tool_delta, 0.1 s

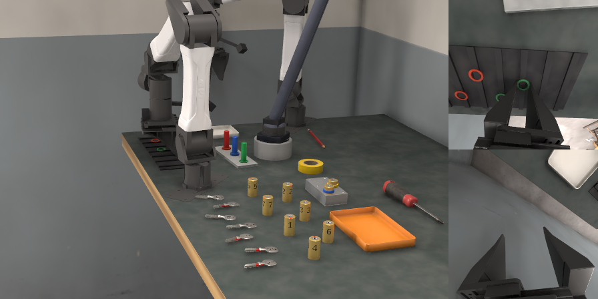R -19 505 2231, -11 99 2, -49 -3 -87, 75. L -110 615 1860, 0 100 0, 16 0 -99, 23. Camera 1481, 1 31 95, 100 -2 0

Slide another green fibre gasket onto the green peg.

R500500500 L500500500500500500490
